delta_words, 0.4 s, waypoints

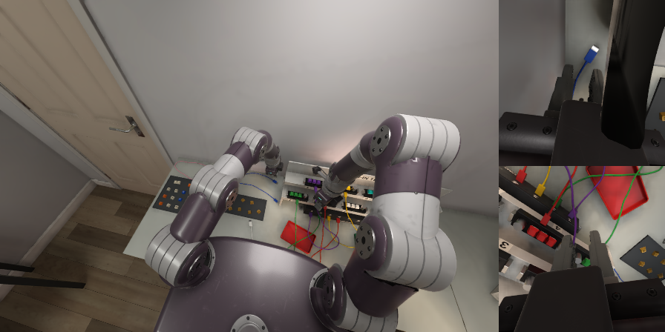R 288 692 307, 2 100 -2, -82 0 -57, 21. L 135 812 541, 20 97 15, -33 22 -92, 23. Base. Camera 904, 0 81 59, 100 0 0

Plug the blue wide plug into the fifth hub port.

R right 0 L right 1 down 15 away 1 tipnear 2 tipleft 1 open 3 B500500500
